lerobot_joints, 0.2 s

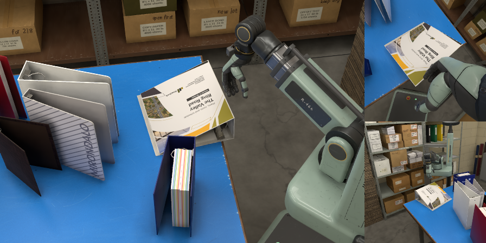R joints 7 111 14 14 8 -107 16, 439 7 1083, -49 30 -82, 80 -21 -56, 61, tips 15 9 124, 21 85 126, 4 85 125, -13 86 122. Torso joints 642. Camera -166 1087 2357, 40 -52 -75, -80 -60 -1
{"j1.pos": 6.6, "j2.pos": 111.4, "j3.pos": 13.7, "j4.pos": 13.7, "j5.pos": 7.5, "j6.pos": -106.8, "j7.pos": 16.0, "grip.pos": 64, "thumb_x.pos": 15.1, "thumb_y.pos": 8.6, "thumb_z.pos": 124.3, "index_x.pos": 21.1, "index_y.pos": 85.0, "index_z.pos": 125.6, "middle_x.pos": 3.9, "middle_y.pos": 85.1, "middle_z.pos": 125.5, "ring_x.pos": -12.5, "ring_y.pos": 85.7, "ring_z.pos": 121.5, "t1.pos": 642.4}

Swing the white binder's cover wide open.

{"j1.pos": 16.0, "j2.pos": 103.8, "j3.pos": 15.8, "j4.pos": 15.8, "j5.pos": 14.9, "j6.pos": -105.2, "j7.pos": 17.1, "grip.pos": 64, "thumb_x.pos": 15.0, "thumb_y.pos": 8.7, "thumb_z.pos": 124.3, "index_x.pos": 21.4, "index_y.pos": 85.7, "index_z.pos": 125.6, "middle_x.pos": 3.9, "middle_y.pos": 85.0, "middle_z.pos": 125.5, "ring_x.pos": -12.5, "ring_y.pos": 85.6, "ring_z.pos": 121.5, "t1.pos": 642.4}
